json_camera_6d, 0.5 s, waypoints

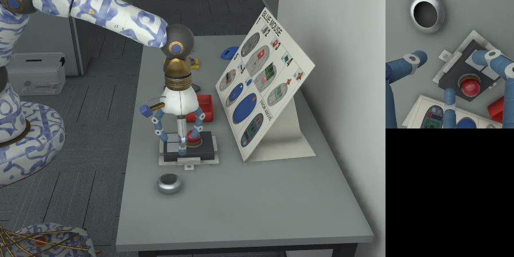R -30 26 1073, 1 83 56, -14 -55 82, 67, tips 0 -42 147, 36 21 147, -36 21 147. Base. Camera 701, -1 -84 -55
{"arm": {"position": [-0.030, 0.026, 1.073], "rotation": [-0.991, 0.086, -0.106, -0.136, -0.549, 0.824], "gripper": 0.067, "thumb": [0.000, -0.042, 0.147], "index": [0.036, 0.021, 0.147], "middle": [-0.036, 0.021, 0.147]}, "base": [0.000, 0.000, 0.000]}

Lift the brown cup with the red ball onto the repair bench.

{"arm": {"position": [-0.001, 0.002, 1.147], "rotation": [-0.990, -0.069, 0.121, 0.139, -0.552, 0.822], "gripper": 0.068, "thumb": [0.000, -0.042, 0.147], "index": [0.036, 0.021, 0.147], "middle": [-0.036, 0.021, 0.147]}, "base": [0.000, 0.000, 0.000]}
